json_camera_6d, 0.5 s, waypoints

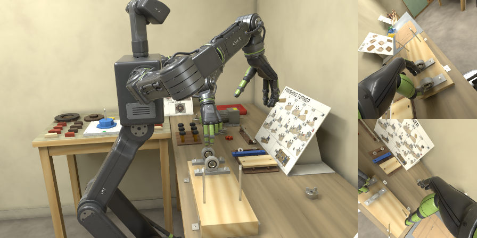R 233 -66 985, -29 94 17, 90 20 39, 96, tips 15 -12 123, 21 106 124, 4 106 125, -13 107 122, -28 104 102. L 111 82 1215, 6 95 29, -10 -29 95, 40, tips 15 -19 124, 23 -75 126, 6 -74 125, -10 -41 66, -21 -39 60. Base. Camera 1407, -5 -95 -29
{"right": {"position": [0.233, -0.066, 0.985], "rotation": [-0.338, -0.262, 0.904, 0.896, 0.203, 0.394], "gripper": 0.096, "thumb": [0.015, -0.012, 0.123], "index": [0.021, 0.106, 0.124], "middle": [0.004, 0.106, 0.125], "ring": [-0.013, 0.107, 0.122], "little": [-0.028, 0.104, 0.102]}, "left": {"position": [0.111, 0.082, 1.215], "rotation": [-0.994, 0.082, -0.077, -0.098, -0.287, 0.953], "gripper": 0.040, "thumb": [0.015, -0.019, 0.124], "index": [0.023, -0.075, 0.126], "middle": [0.006, -0.074, 0.125], "ring": [-0.010, -0.041, 0.066], "little": [-0.021, -0.039, 0.060]}, "base": [0.000, 0.000, 0.000]}

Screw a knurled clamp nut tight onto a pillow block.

{"right": {"position": [0.233, -0.065, 0.985], "rotation": [-0.338, -0.262, 0.904, 0.896, 0.203, 0.394], "gripper": 0.096, "thumb": [0.015, -0.012, 0.123], "index": [0.021, 0.106, 0.124], "middle": [0.004, 0.106, 0.125], "ring": [-0.013, 0.107, 0.122], "little": [-0.028, 0.104, 0.102]}, "left": {"position": [0.115, -0.033, 1.226], "rotation": [-0.972, 0.120, -0.202, -0.231, -0.342, 0.911], "gripper": 0.040, "thumb": [0.014, -0.019, 0.124], "index": [0.023, -0.075, 0.126], "middle": [0.006, -0.075, 0.125], "ring": [-0.010, -0.041, 0.065], "little": [-0.021, -0.039, 0.060]}, "base": [0.000, 0.000, 0.000]}
